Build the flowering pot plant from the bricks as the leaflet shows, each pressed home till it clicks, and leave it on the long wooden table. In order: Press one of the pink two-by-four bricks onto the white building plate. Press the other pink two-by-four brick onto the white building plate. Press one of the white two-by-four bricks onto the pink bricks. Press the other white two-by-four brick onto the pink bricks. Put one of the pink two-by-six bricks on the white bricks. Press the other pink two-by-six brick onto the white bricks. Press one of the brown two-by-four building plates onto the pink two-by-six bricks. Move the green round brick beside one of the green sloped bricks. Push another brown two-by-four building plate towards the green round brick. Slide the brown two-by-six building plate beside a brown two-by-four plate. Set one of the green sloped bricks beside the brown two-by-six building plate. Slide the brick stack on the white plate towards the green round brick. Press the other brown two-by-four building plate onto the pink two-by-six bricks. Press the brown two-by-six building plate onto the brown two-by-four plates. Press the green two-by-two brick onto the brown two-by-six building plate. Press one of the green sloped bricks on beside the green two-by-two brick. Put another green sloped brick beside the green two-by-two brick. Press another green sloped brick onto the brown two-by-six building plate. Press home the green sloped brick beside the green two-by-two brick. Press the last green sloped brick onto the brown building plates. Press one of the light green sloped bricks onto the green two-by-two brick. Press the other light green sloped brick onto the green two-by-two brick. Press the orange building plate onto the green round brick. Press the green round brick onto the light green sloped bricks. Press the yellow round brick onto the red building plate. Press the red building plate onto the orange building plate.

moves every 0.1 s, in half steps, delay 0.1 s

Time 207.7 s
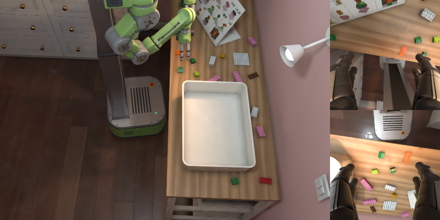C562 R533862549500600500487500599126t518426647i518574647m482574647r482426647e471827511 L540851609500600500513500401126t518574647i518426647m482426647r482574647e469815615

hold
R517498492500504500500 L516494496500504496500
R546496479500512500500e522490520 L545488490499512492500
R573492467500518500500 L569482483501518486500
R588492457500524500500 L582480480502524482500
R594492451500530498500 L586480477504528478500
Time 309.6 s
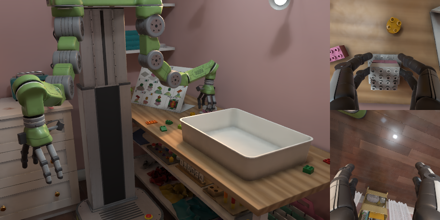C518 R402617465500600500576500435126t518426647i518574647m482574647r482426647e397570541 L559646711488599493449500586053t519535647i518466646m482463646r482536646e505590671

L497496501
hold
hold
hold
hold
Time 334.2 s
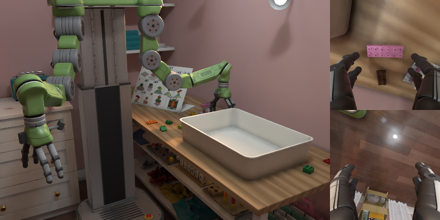C518 R402617465500600500576500435126t518426647i518574647m482574647r482426647e397571541 L580643681500600500424500565111t519564647i518437647m482437647r482563647e506591660

hold
hold
L500518504
L500536504500502500500t500497500i500501500m500502500r500498500
L499538502t500491500i500507500m500508500r500493500
L499528502i500503500m500503500r500497500
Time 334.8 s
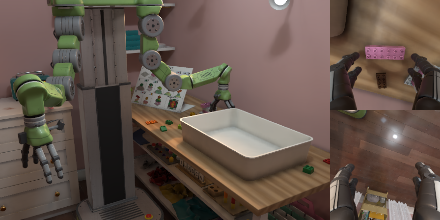C518 R402617465500600500576500435126t518426647i518574647m482574647r482426647e397571540 L580647681500600500425500566110t519563647i518437647m482437647r482563647e506592660

L499518502t500493501i500511502m500511502r500490502
L499510502t500503500i500501500m500501500r500499500
Lt500501499i500502499m500503499r500497499
Lt500499499i500496499m500501499
Lt500496499i500496499m500503499r500497499
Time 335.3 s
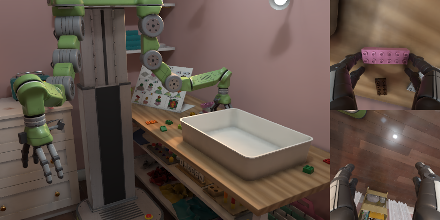C518 R402617465500600500576500435126t518426647i518574647m482574647r482426647e397571540 L580652681500600500425500566097t519557647i518444647m482445647r482555647e506593660

L499500502t500498500i500503500m500503500r500497500
Lt500487501i500523500m500520500r500480500
Lt500499500i500501500m500501500r500499500
Lt500495500i500506500m500506500r500494500
L497498501t500486500i500519500m500512499r500488499
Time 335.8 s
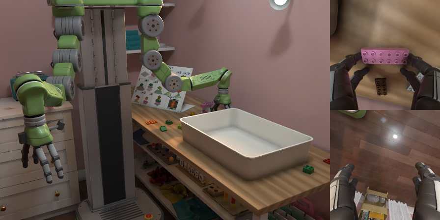C518 R402617465500600500576500435126t518426647i518574647m482574647r482426647e397571540 L580652681500600500425500566093t519554647i518445647m482455647r482545647e506593660

L498492499i500521500m500516499r500484499
L500486500t500488501i500519500
L499478502t500489500i500515500m500500499r500499500
L497472503t500491500i500512500m500494500r500506500
L497464501t500492500i500510501m500491501r500509501
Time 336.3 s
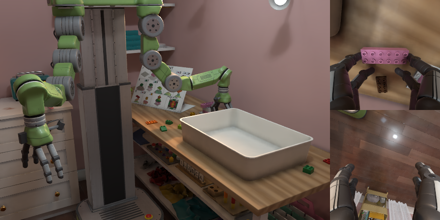C518 R403617465500600500576500435126t518426647i518574647m482574647r482426647e397571540 L580649681500600500425500566091t519552647i518446647m482469646r482531646e506592660

L499462502t500494500i500509500m500492501r500508500
L502474501t500495500i500508500m500494500r500506500
Lt500496500i500507500m500496500r500504500
L499498502499500502500m500497500r500503500
Lr500503500
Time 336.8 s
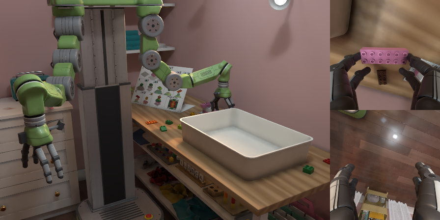C518 R402617465500600500576500435126t518426647i518574647m482574647r482426647e397571540 L580642681500600500425500566092t519552646i518444646m482458647r482542647e507591661

Lt500496500i500506501m500498500
L497498503500504500500t500494500i500510501m500502500r500498500
L494486513500526500500t500484500i500524500m500515499r500484499
L490472526500552500500t500474498i500539496m500530494r500470494
L489468533500570500500t500466495i500549491m500537489r500463489
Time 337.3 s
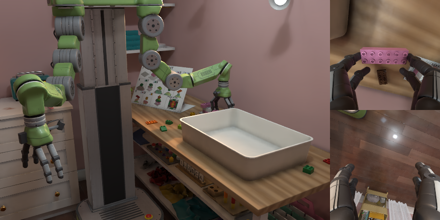C518 R403617465500600500576500435126t518426647i518574647m482574647r482426647e397571540 L580641682500600500430500572091t519552646i518445646m482461647r482540646e507590661

L489470534500578500500i500549491m500526491r500474492
L488474536500580500500t500461493i500554488m500516494r500484495
L488478536500582500500i500553488m500505499r500495499
L486480535500584500500m500503500
Re501500498 L486482535502584501500e496476509
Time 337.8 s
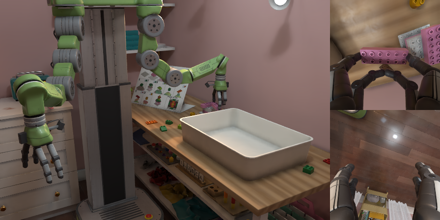C518 R402617465500600500576500435126t518426647i518574647m482574647r482426647e397571540 L577634691500600500494500600089t519550646i518446646m482494638r482506639e506586664

L487484538502584501500e496478509
Re500498500 L486488540500582500500e498480510
Re500502500 L484490543501580498500e495482511
L483496543503574499500
L485508537502558501500
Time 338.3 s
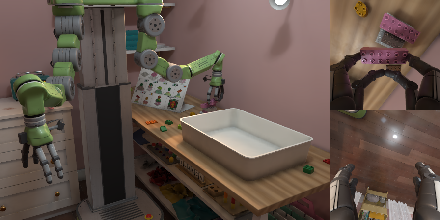C518 R402617465500600500576500435126t518426647i518574647m482574647r482426647e397571540 L573630701501600500565500576089t519550646i518446646m482494639r482506639e506580666

L489518528502540501500
L494516517500522500500
hold
hold
hold
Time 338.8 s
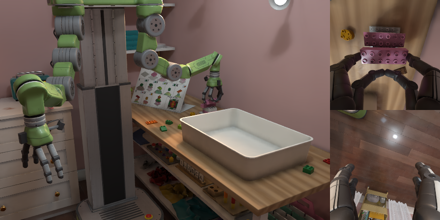C518 R403617465500600500576500435126t518426647i518574647m482574647r482426647e397571540 L571633707500600500586500551089t519550646i518446646m482494639r482506639e505579668

hold
hold
L497498501
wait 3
L501512498500502500500
L502524496498504499500
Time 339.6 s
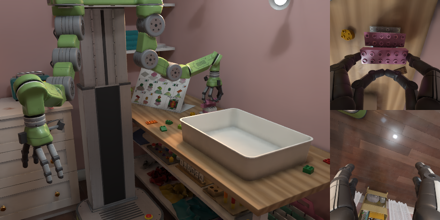C518 R402617465500600500576500435126t518426647i518574647m482574647r482426647e397571540 L571633707501600500586499551089t519550646i518446646m482494639r482506639e505579668

L502526496
L500520500
L499512502
L499508502
hold
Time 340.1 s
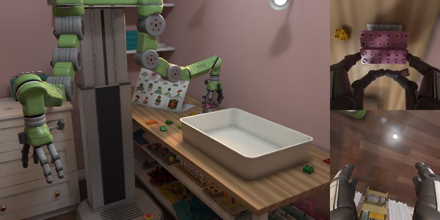C518 R403617465500600500576500435126t518426647i518574647m482574647r482426647e397571540 L572639707501600499587500550089t519550646i518446646m482494639r482506639e505581668

hold
hold
L497498503501500498500
L496500505
L496502505
hold
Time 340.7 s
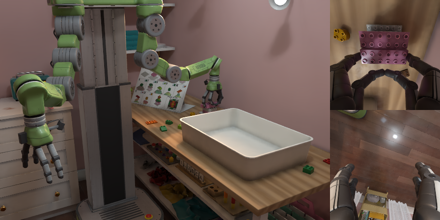C518 R403617465500600500576500435126t518426647i518574647m482574647r482426647e397571540 L571639707502600500587499550089t519550646i518446646m482494639r482506639e505582668

L499504502
L499506502
L499508502
L497510501
L497516501
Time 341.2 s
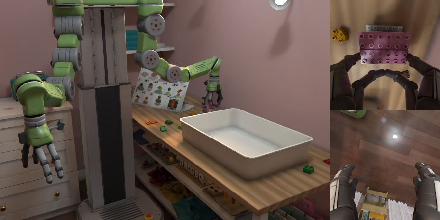C518 R402617465500600500576500435126t518426647i518574647m482574647r482426647e397571540 L571640707502600500587499550089t519550646i518445646m482494639r482506639e505582668

L497522501
L497526501
L498532499
hold
hold
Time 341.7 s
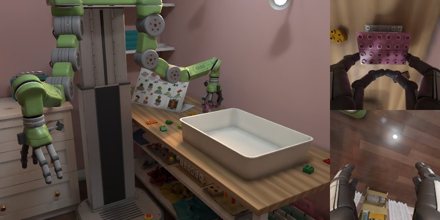C518 R402617465500600500576500435126t518426647i518574647m482574647r482426647e397571540 L572641707502600501587498550089t519549646i518444645m482494639r482506639e505583668

L496518500
L496510500
L496504500
L496498500
hold
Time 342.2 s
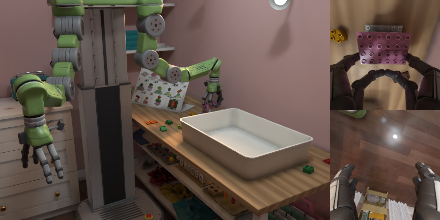C518 R403617465500600500576500435126t518426647i518574647m482574647r482426647e397571540 L571641707501600500587499550089t519549646i518444646m482494639r482506639e504583668

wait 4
Lt500472496i500542495r500497499
Lt500490500i500515501m500501500r500499500
Lt500501500i500499500m500499500r500501500
Lt500501500i500499500r500501500
Lt500502500i500499500m500498500r500502500
Lt500502500i500499500m500497500r500502500
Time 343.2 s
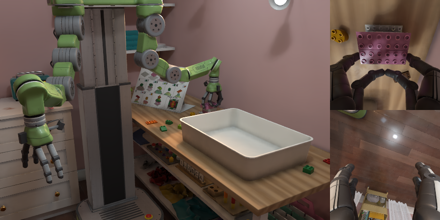C518 R402617465500600500576500435126t518426647i518574647m482574647r482426647e397571540 L571641707502600500587499550094t519551646i518442645m482493639r482508639e504583668

L499498502t500505500i500496500m500491502r500509502
Lt500509501i500490501m500475506r500525506
Lt500514501i500487501m500463507r500537507
Li500489501m500459505r500541505
Lt499505499i500496500m500471501r500529501
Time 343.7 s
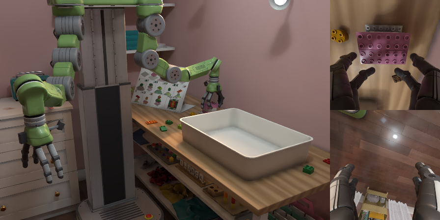C518 R402617465500600500576500435126t518426647i518574647m482574647r482426647e397571540 L571641707501600500587499550119t519564647i518429646m482463646r482537647e504582668

Lt499499499i500501500m500484499r500516499
Lt500496500i500504500m500493499r500507499
Lt500496500i500504500m500497500
Lt500496500i500504500
Li500504500
Li500504500
Li500504500
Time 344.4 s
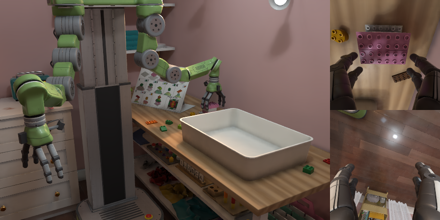C518 R402617465500600500576500435126t518426647i518574647m482574647r482426647e397571540 L571641707502600500587499550111t518561646i518434647m482440647r482560646e504582668

Li500504500
Li500504500
hold
hold
L499498502
hold
hold
L498498499
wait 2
L499498502
L499488502
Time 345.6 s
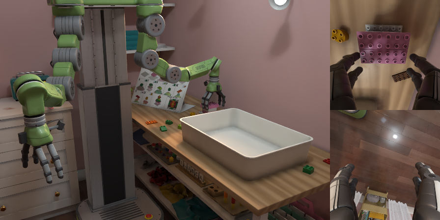C518 R402617465500600500576500435126t518426647i518574647m482574647r482426647e397571540 L571640707502600500587499550105t518561646i518439647m482440647r482560646e504582668

L499478502
L499470502
L497468501
L497470501
L499474502
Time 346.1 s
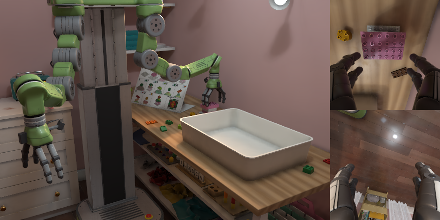C518 R402617465500600500576500435126t518426647i518574647m482574647r482426647e397571540 L571635707502600500587499550105t518561646i518439647m482440647r482560646e505581668

L499484502
hold
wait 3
Lt500502500i500498500m500498500r500502500
Lt500506501i500494501m500493501r500507501
Lt500508501i500489500m500489500r500511500
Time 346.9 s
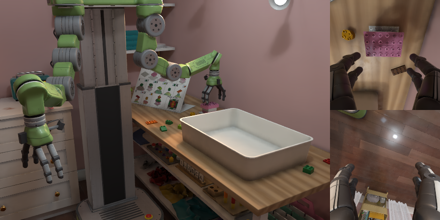C518 R402617465500600500576500435126t518426647i518574647m482574647r482426647e397571540 L571631707502600500587499550106t518561646i518439647m482439647r482561646e505579668

Lt500508501i500489500m500489500r500511500
Lt500507500
Lt500505499
hold
hold
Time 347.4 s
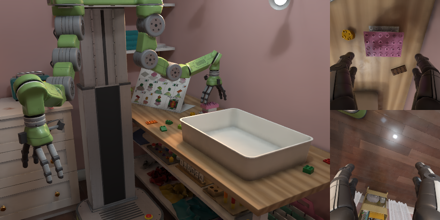C518 R402617465500600500576500435126t518426647i518574647m482574647r482426647e397571540 L571631707502600500587499550126t518573647i518426647m482426647r482574647e505579668

L503490499500490500500t500496500i500503500m500503500r500497500
L508482497500478500500t500490500i500509500m500509500r500491500
L513484495500472500500t500488500i500511500m500511500r500488500
L517490492499470502500t500490500i500510500m500510500r500489500
L518496490499468502500t500493500i500510500m500510500r500489500
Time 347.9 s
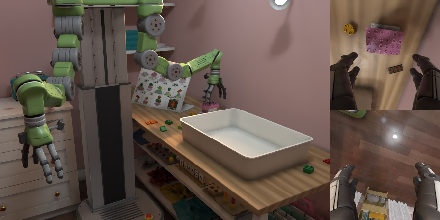C518 R402617465500600500576500435126t518426647i518574647m482574647r482426647e397571540 L573629706502600500579499561114t518564647i518434647m482434647r482565647e506579668

L520498489500466500500t500495500i500510500m500510500r500489500
L520502489498464499500t500495500i500510500m500510500r500489500
L519502491498462499500t500495500i500510500m500510500r500489500
L518502490500462500500t500493499i500510498m500510498r500489495
L518504490500464500500t500492500i500510495m500510495r500489491
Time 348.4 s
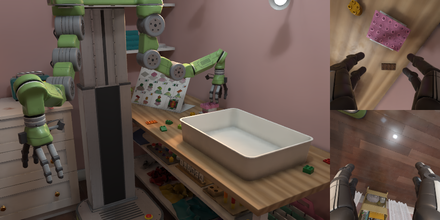C518 R403617465500600500576500435126t518426647i518574647m482574647r482426647e397571540 L579629703501600500552500585087t518553647i518451647m482451647r482547647e511579669

L518504490500462500500t500492500i500512489m500512489r500488486
L517506492500462500500t500492496i500513485m500513485r500489488
L517504492499462497500t500492493i500511489m500511489r500489493
L515506491499462497500t500491490i500510494m500510494r500490497
L515506491500462500500t500488488i500510498m500509498r500494499
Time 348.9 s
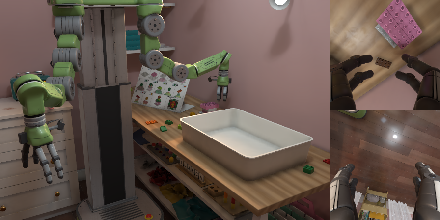C518 R403617465500600500576500435126t518426647i518574647m482574647r482426647e397571540 L583630701501600500523500597056t518541643i518469632m482469632r482530632e514580669

L515506491500462500500t500490491i500505499m500506499r500494499
L514508493500462500500t500492495i500505500m500505500r500496500
L516508494500462500500t500493498
L514510493500462500500i500499500m500499500r500500499
L514510493498462499500t500495498i500505497m500505497r500494497
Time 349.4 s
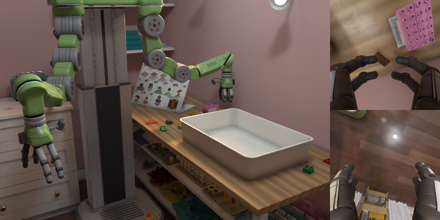C518 R403617465500600500576500435126t518426647i518574647m482574647r482426647e397571540 L588632698500600500487500599032t518526631i518478631m482478631r482521631e518581669

L512512492498462499500t500499500i500501500m500501500r500499500
L512514492500464500500t500499500i500502500m500502500r500498500
L511514494501464498500t500495499i500508498m500508498r500493498
L511516494501462498500t500498501i500499501m500499501r500502501
L511518496500462500500t500500501
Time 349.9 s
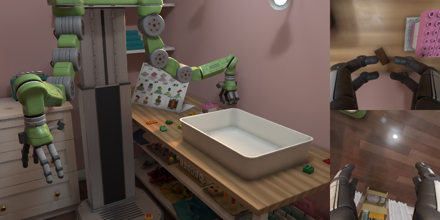C518 R403617465500600500576500435126t518426647i518574647m482574647r482426647e397571540 L592636696500600500454500589023t518521630i518482629m482482629r482517629e520582669

L507520494500464500500
L506520496500466500500
L503522497500468500500
L505520498499472497500
L503520499499478497500
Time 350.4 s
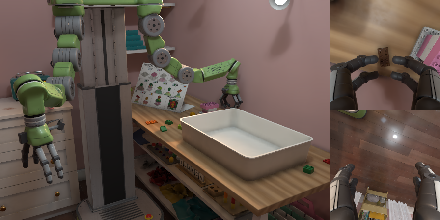C518 R403617465500600500576500435126t518426647i518574647m482574647r482426647e397571540 L594642695499600500427499569025t518521631i518479631m482480631r482520631e522584668

L500520500500486500500
L500518500500492500500
L500510500
hold
hold
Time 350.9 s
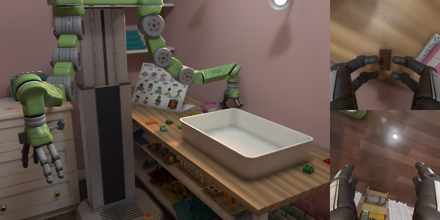C518 R403617465500600500576500435126t518426647i518574647m482574647r482426647e397571540 L595647694499600500419500559025t518521631i518479631m482479631r482520631e523585668

L497498501
L497502501
L497518501
L497532501
L497532501501500498500
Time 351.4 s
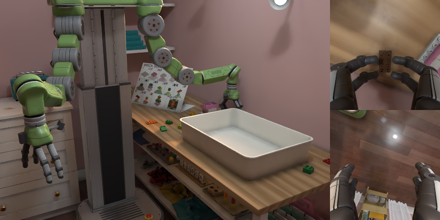C518 R402617465500600500576500435126t518426647i518574647m482574647r482426647e397571540 L595650694500600500419500559025t518521631i518479631m482479631r482520631e523585668

L499524502
L497518501
L499512502
L497506501
L497504501
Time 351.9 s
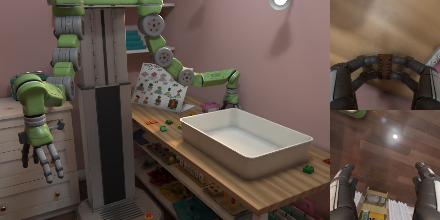C518 R403617465500600500576500435126t518426647i518574647m482574647r482426647e397571540 L595656694500600500419500559026t518521631i518479631m482479631r482520631e522586668

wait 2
Lt500496500i500503500m500503500r500498501
Lt500494500i500505500m500505500r500496501
Lt500499500i500501500m500501500r500495501
Lr500495500
Lt500497497i500505497m500505497r500497498
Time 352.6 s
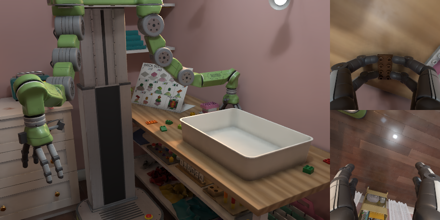C518 R402617465500600500576500435126t518426647i518574647m482574647r482426647e397571540 L595656694501600500419500559025t518520631i518479632m482479632r482517631e522586668

Lt500496497i500508496m500508496r500495497
hold
L498496499
L498492499r500495498
L499484502i500507497
L499480502
L499476502
